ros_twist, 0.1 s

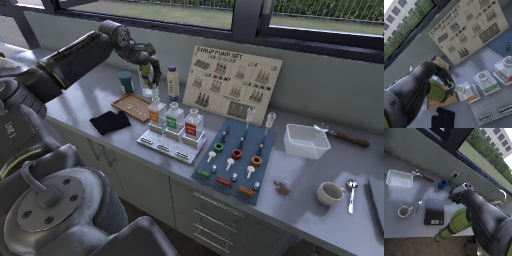R 585 -107 372, 0 0 -100, 100 0 0, 96, tips 15 -12 123, 21 106 124, 4 106 125, -13 107 122, -28 104 102. L 400 645 236, 3 2 -100, -94 -35 -3, 12, tips 14 -33 124, 24 -60 125, 6 -60 125, -10 -43 56, -22 -42 51. Base. Head 48 41. Camera 79 66 577, 50 56 -66, 74 -67 0

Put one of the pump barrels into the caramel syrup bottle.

right_twist: {linear: {x: 0.000, y: 0.000, z: 0.000}, angular: {x: 0.00, y: 0.00, z: 0.00}}
right_gripper: {position: 0.096}
right_thumb: {thumb_x: 0.000, thumb_y: 0.000, thumb_z: 0.000}
right_index: {index_x: 0.000, index_y: 0.000, index_z: 0.000}
right_middle: {middle_x: 0.000, middle_y: 0.000, middle_z: 0.000}
right_ring: {ring_x: 0.000, ring_y: 0.000, ring_z: 0.000}
right_little: {little_x: 0.000, little_y: 0.000, little_z: 0.000}
left_twist: {linear: {x: 0.002, y: 0.002, z: -0.106}, angular: {x: 0.00, y: 0.00, z: 0.00}}
left_gripper: {position: 0.000}
left_thumb: {thumb_x: 0.000, thumb_y: 0.000, thumb_z: 0.000}
left_index: {index_x: 0.000, index_y: 0.000, index_z: 0.000}
left_middle: {middle_x: 0.000, middle_y: 0.000, middle_z: 0.000}
left_ring: {ring_x: 0.000, ring_y: 0.000, ring_z: 0.000}
left_little: {little_x: 0.000, little_y: 0.000, little_z: 0.000}
cmd_vel: {linear: {x: 0.000, y: 0.000}, angular: {z: 0.00}}
head: {pan: 0.00, tilt: 0.00}
